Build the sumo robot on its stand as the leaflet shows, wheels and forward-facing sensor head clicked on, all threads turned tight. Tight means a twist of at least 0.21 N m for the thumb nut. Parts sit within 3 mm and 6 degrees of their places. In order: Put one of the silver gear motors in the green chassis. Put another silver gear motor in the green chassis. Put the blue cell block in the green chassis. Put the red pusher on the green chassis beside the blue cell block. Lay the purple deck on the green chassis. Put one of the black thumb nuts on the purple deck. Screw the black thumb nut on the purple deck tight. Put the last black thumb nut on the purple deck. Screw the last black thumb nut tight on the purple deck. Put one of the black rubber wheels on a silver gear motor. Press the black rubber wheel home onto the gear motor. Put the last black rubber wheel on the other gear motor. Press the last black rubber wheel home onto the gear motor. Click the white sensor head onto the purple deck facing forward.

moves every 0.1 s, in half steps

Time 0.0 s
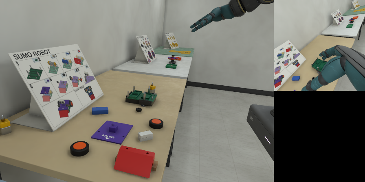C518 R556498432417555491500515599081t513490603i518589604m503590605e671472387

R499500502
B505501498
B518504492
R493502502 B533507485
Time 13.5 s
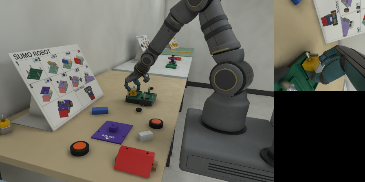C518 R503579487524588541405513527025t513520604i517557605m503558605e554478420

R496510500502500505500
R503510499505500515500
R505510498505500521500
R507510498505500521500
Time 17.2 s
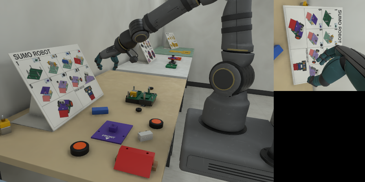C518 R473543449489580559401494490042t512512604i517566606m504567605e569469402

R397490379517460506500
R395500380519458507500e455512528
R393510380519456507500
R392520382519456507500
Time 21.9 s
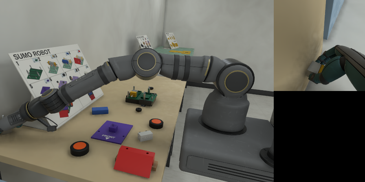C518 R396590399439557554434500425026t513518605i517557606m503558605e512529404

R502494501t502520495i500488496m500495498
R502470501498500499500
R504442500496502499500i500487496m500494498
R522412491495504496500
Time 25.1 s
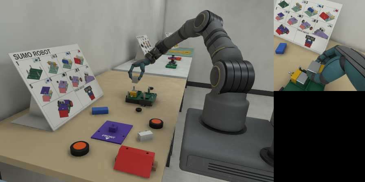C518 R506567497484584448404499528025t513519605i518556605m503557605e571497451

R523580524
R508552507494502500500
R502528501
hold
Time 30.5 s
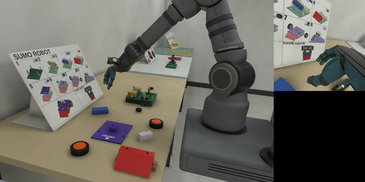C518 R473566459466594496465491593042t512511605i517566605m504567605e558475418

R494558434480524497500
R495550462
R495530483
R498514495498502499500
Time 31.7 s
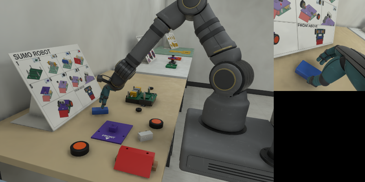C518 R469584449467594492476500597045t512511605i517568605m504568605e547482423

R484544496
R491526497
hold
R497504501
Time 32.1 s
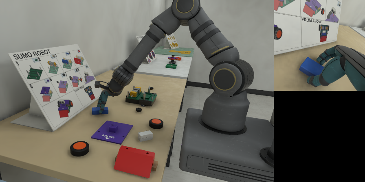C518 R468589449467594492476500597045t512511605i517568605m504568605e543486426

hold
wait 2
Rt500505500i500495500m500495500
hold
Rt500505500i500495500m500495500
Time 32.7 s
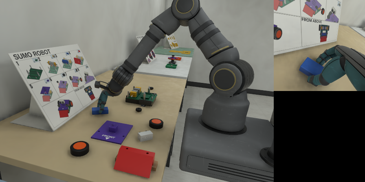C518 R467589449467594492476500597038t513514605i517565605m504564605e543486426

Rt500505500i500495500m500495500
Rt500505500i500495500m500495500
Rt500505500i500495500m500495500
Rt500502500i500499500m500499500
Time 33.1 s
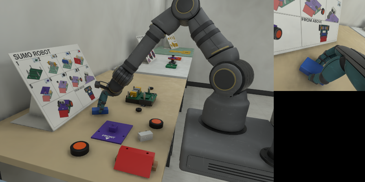C518 R467589449467594492476500597031t513516605i517560606m504560606e543486426

Rt501510498i500495499m500498499
Rt501517496i500491498m500496498
R500500500t502521494i500488497m500493498
R500484500m500493498
R499458502500498500500t501520494i500486496m500491497
R494430517504484500500
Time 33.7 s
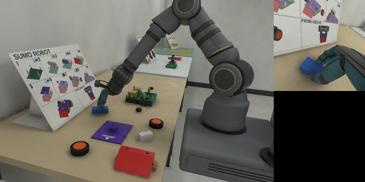C518 R467587449467594492475500597029t513519605i518560605m504560605e544485425

R484408539513464500500
R477402564521444501500
R477408581525430501500
R485422586526426499500
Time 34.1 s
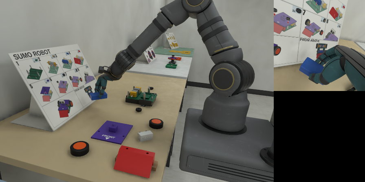C518 R464572457469595492451492587029t512518605i518559605m504560605e551480423

R495438583524426498500
R515448582521426495500e500498496
R541454585518424492500e500504506
R575462585510428489500
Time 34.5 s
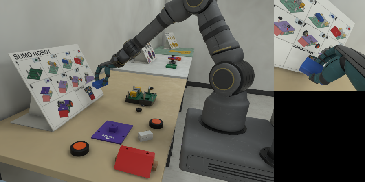C518 R465563471474596492420484557029t512518605i518559605m504560605e553479423

R613476582500436487500
R638492570492450486500
R654506557485464488500t503521494m500492498
R661518544481480489500
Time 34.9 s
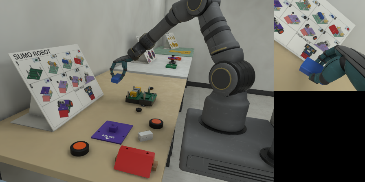C518 R486560483485598485405490530029t512518605i518559605m504560605e557480429

R662530534477492492500
R654542527475500493500
R638554519476504495500
R606562513480504497500
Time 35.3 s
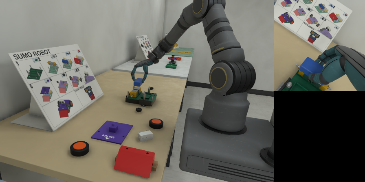C518 R511566488490595472404498527028t513518605i518559605m504560605e563482434

R566566507
R531556503
hold
R503516499
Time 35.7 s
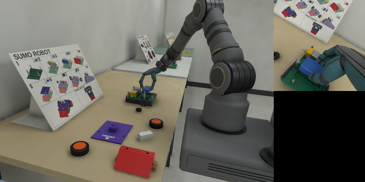C518 R520576489490594467404500529028t513518605i518559605m504560605e565485439

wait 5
R498498499
hold
hold
R496502500502498501500
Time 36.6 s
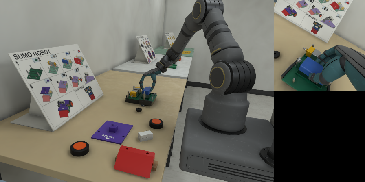C518 R520576489490594467404500529028t513518605i518559605m504560605e565486439

R496506500504498500500
R496510500
R498512499
R500514500
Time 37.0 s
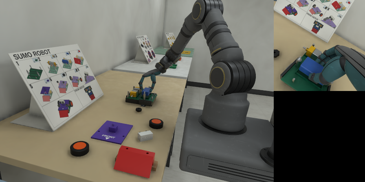C518 R519577489490595469404499528028t513518605i518559605m504560605e565486440

R500516500
R500516500
R500516500
R499512502
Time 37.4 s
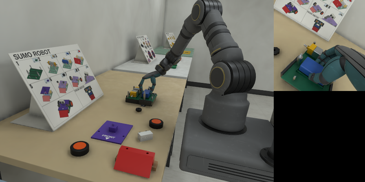C518 R519580489490595469404499528028t513518605i518559605m504559605e565487441

R497510501
R497506501
hold
hold
Rt501516496i499491498m500495498
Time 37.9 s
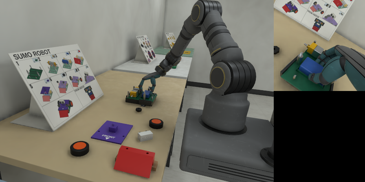C518 R519581489490595469404499528029t513518605i518559605m504559605e564488442

R500504500t500506499i500497499m500498499
Rt500499500i500501500m500501500
R500504500t500499500i500502500m500502501
Rt500499500i500502500m500503501
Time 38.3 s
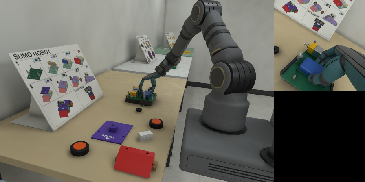C518 R519582489490595469404499528032t513515605i518560605m504559604e565488442

Rt500499500i500503500m500504501
Rt500496500i500505500m500508501
Ri500505500m499509501
Rm499510501
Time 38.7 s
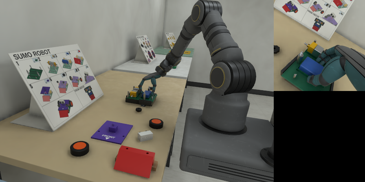C518 R520582489490595469404499528040t513512605i518565605m504563605e565488442

Rt500499500m499509501
R496498500m499508500
R496478500t500501500m499508500
R494448498m499505500
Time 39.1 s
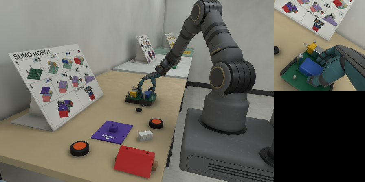C518 R519580489490595469404499528044t513511605i518566605m503570605e565487441

R485416484501500498500m499502500
R468396465503500499500m500499500
R444394437505500498500m500496500
R423402414507500498500m501495500
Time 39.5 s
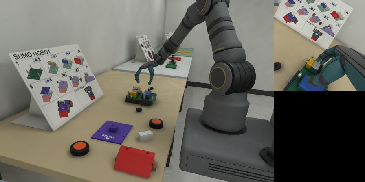C518 R514564483491595471404499528043t513512605i518566605m503570605e565480431

R411418395508500496500
R404430384510500497500
R403442377510500497500
R404448373510500497500
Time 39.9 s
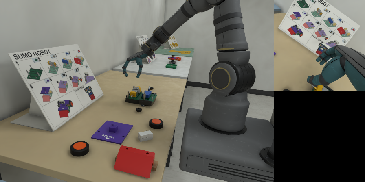C518 R500554467493597476404500528042t513512605i518566605m504567605e566472415

R407456370511500498500
R414462370512500496500
R425470381511500498500
R439476399509500499500
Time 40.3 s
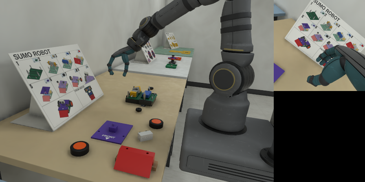C518 R485547444495598483404500528042t513512605i518566605m504567605e570470404

R460486434
R478492466503500499500
hold
hold
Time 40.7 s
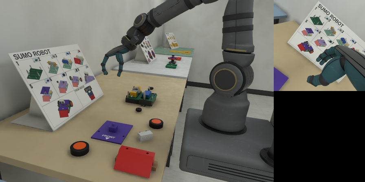C518 R481545437495599485404500528042t513512605i518566605m504567605e571469402

hold
hold
B499497500
B495488500
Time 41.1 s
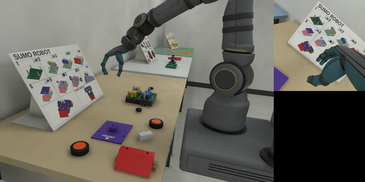C518 R481546437495599485404500528042t513512605i518566605m504567605e571469402

R501500503 B490476500
B485464500
B481454499
B478447499
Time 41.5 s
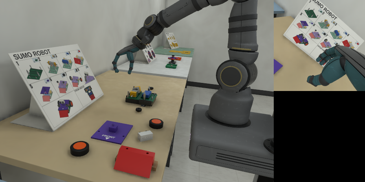C518 R491546449495599485404500528042t513512605i518566605m504567605e580469414

B477444500
B476443500
B477445500
B479450500
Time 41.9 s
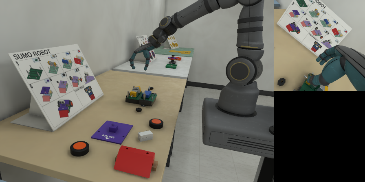C518 R510545473495599485404500528042t513512605i518566605m504567605e597469434

B483458500
B487468499
B492480500
hold
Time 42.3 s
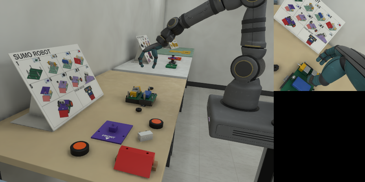C518 R518545483495599485404500528042t513512605i518566605m504567605e607469446

hold
R493500491 B500500500
R483496466503500499500
R468490435507500498500
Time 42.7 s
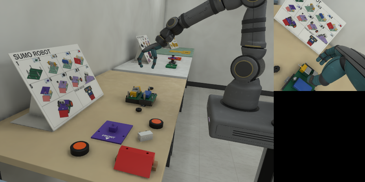C518 R517545480496599485404500528042t513512605i518566605m504567605e607469446

R456488405510500497500
R451488390511500498500
R453490389511500498500
R457492390510500497500
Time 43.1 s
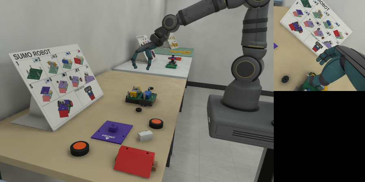C518 R510544463498600492404500528042t513512605i518566605m504567605e608469444

R462496390510500497500
R467498388510500497500
R470500380511502498500
R471502370512502496500
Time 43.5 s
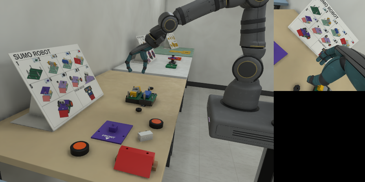C518 R504544444500600498404500528042t513512605i518566605m504567605e605469443

R473506358514502497500
R476510351514500497500
R483516344513500499500
R490520343513500499500
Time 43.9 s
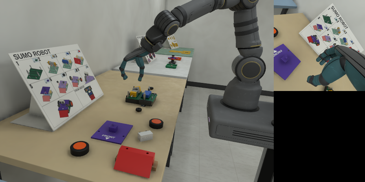C518 R501545423502600505404501528042t513512605i518566605m504567605e595472443

R497526341511502498500
R501530341511502498500
R507538343511500498500
R512544345511500498500
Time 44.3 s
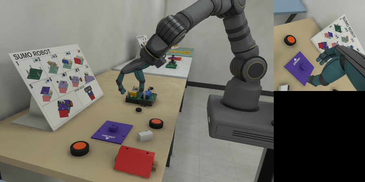C518 R501551393504599513404500529042t513512605i518566605m504567605e581478436

R517554349510500497500
R519564356508500496500
R518574377507500498500e451582414
R517582402507500498500
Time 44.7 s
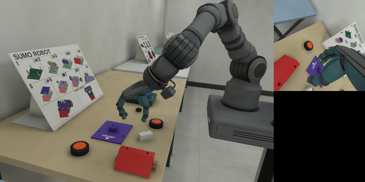C518 R504561370506598518404500529042t513512605i518566605m504567605e571490421

R513578436
R508568467
R503544486
hold
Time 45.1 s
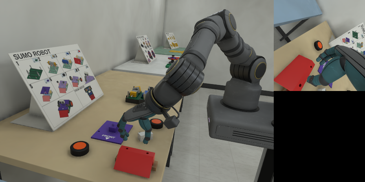C518 R506572364506598520404500529042t513512605i518566605m504567605e567499414

hold
hold
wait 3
R500498504
hold
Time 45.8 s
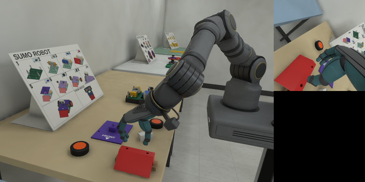C518 R506572364506598520404500529042t513512605i518566605m504567605e567499413

hold
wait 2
Rt499499500i500503500
Rt499489501i500514499m500507500
Rt499473496i500530493m500523496
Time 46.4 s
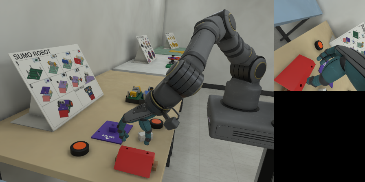C518 R506572364506598520404500529054t512506606i518574605m504570605e567499414

Rt498464489i500537487m500534491
Rt499468485i500530486m500532489
Rt500480487m500522490
Rt502491491m500513492
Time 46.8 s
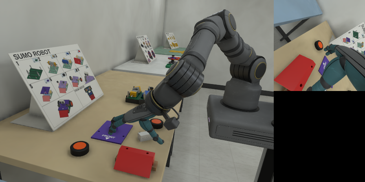C518 R506572364506598520404500529081t511470591i518609591m504606594e567499414

hold
hold
R504522508t500504504i500495504m500495504
R506544513m500495504
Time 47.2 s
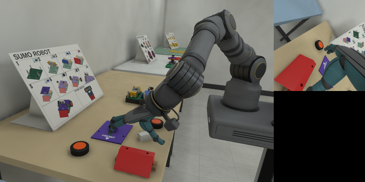C518 R506574365506598520404500529081t513471591i518608592m503608593e567499414

R506562517i500495504m500495504
R505566517t500503503i500495504m500495504
R503558516m500495504
R502546511t500502501i500497502
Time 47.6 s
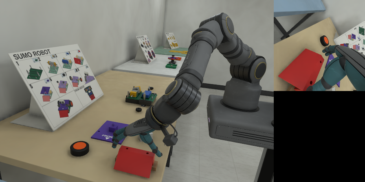C518 R507584367506598520404500529081t513474595i518602596m504602598e566501413

R502528507t500503501
Rt500503502
Rt500508504i499492503m500496501
Rt501524510i499481507m500489503
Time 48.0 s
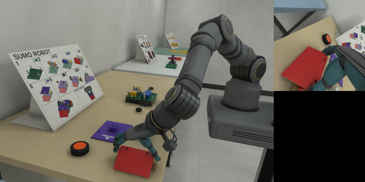C518 R507587367506598520404500529081t513480598i518597598m504599599e565502413

Rt501518507i499485505m500492502
Rt500495498i500506498m500504499
Rt500498499i500503499m500503500
Rt500506502i500497501m500499501
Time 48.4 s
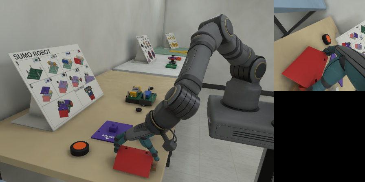C518 R507587367506598520404500529081t513481598i518598599m504598600e565502413

Rt500517505i500489504m500493502
R501498503t501518505i500489504m500492502
Ri500489504m500493502
Rt500514504
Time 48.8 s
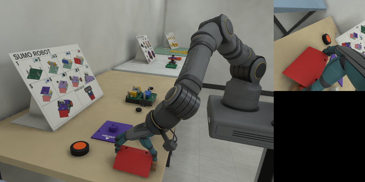C518 R507587368506598520404500529081t513487601i518594600m503595601e565502413

R499484504500498500500
R499458504t499515504i499489504m501493502
R493426519500492500500
R483400545500486500500e518438556
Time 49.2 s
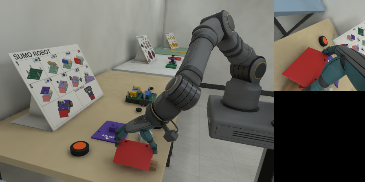C518 R506579369505598520404500527081t513486601i518594601m503595602e566499415

R470392576500478500500
R459396606500472500500
R455408628500466500500
R456418644500460500500
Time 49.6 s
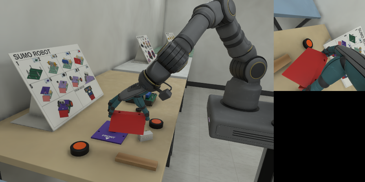C518 R501565383503598520401500513081t512486601i519595600m503594602e571487429

R459430651500456500500
R466440651502454501500
R473452643502454501500
R484462630502456501500
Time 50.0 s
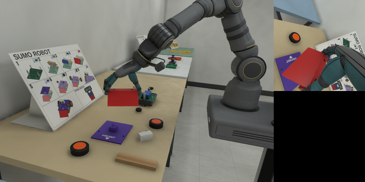C518 R494555407498598520401500488081t512486601i519595600m503594602e581477443

R491470618500458500500t501516503i498488503
R497476606500460500500e537490563
R502482594500464500500e529498566
R504486587502466501500
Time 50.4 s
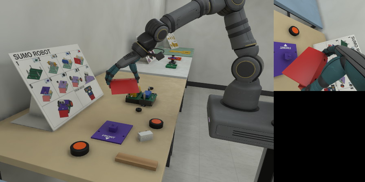C518 R493550426493598519407500463081t514488601i518595600m503595602e588475453

R509490584502466501500
R515492587500464500500
R523494594500460500500
R532496605500456500500
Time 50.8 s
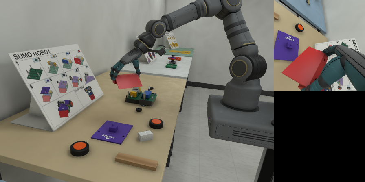C518 R496549440489598518417501445081t514487601i518595600m503595602e592477466

R548502620500448500500
R564508634500442500500t499514503i498487504m501493501
R580518640499440502500
R594530639499440502500e583604616
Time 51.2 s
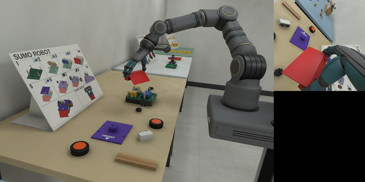C518 R506551461484598513438500422081t514487601i517595600m503595602e601488488

R603544632500444500500e586602591
R608560623501450498500
R602576606501458498500
R589592584501466498500t498514503i499487504m502493501
